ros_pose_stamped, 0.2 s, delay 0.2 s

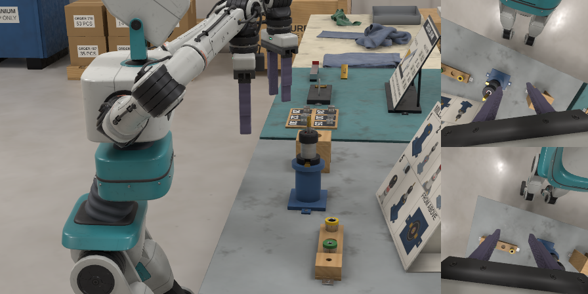R 340 -269 299, 0 0 -100, 0 100 0, 76. L 434 34 281, 1 0 -100, -39 92 0, 65. Base. Camera 337 -1846 805, -3 94 -34, 100 2 -3
right_pose: {position: {x: 0.3397, y: -0.2693, z: 0.2988}, orientation: {x: 0.000, y: -1.000, z: 0.001, w: 0.000}}
right_gripper: {position: 0.0763}
left_pose: {position: {x: 0.4337, y: 0.0342, z: 0.2808}, orientation: {x: -0.200, y: 0.980, z: 0.000, w: 0.003}}
left_gripper: {position: 0.0646}
base: {forward: 0.0000, left: 0.0000, turn_left: 0.000}

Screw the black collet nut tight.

right_pose: {position: {x: 0.3397, y: -0.2690, z: 0.2990}, orientation: {x: 0.000, y: -1.000, z: 0.001, w: 0.000}}
left_pose: {position: {x: 0.4131, y: 0.0578, z: 0.2855}, orientation: {x: -0.253, y: 0.967, z: 0.002, w: -0.001}}
